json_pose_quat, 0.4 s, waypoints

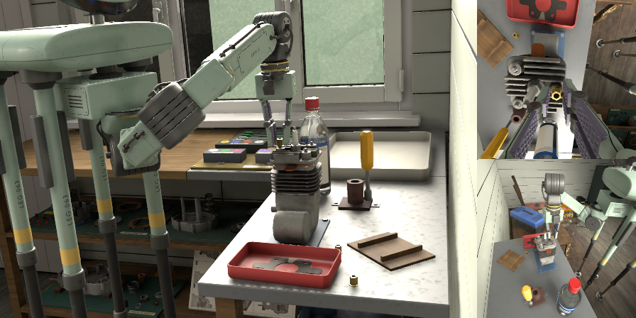R 510 201 234, 0 0 -100, -90 -44 0, 20. Base. Camera 1313 -813 536, -65 71 -26, 75 66 -8
{"arm": {"position": [0.510, 0.201, 0.234], "rotation": [0.001, -0.848, 0.530, 0.000], "gripper": 0.020}, "base": [0.000, 0.000, 0.000]}

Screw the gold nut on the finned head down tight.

{"arm": {"rotation": [0.000, -0.995, 0.098, 0.001]}}
